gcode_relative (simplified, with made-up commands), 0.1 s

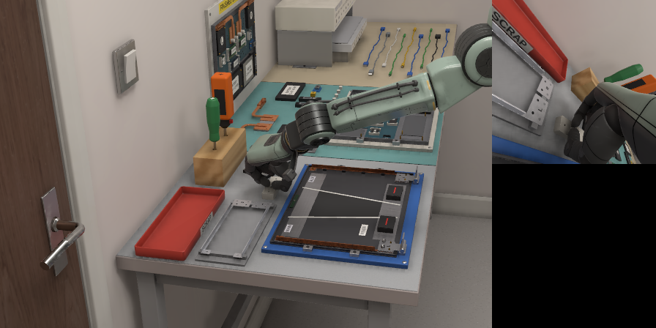R 650 -256 4, -17 -37 -91, 75 -65 13, 0, tips 22 43 129, 25 67 131, 8 53 82, -13 49 73. Base. Camera 883 1237 753, -11 -90 -42, -99 14 -5

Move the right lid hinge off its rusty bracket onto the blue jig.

G91 G1 X0.0 Y0.0 Z0.0 A0.0 B0.0 C0.0 S4.5
M100 (index) -0.1 0.9 0.0
M100 (middle) 0.0 -0.5 1.2
M100 (ring) 0.0 -0.1 1.7
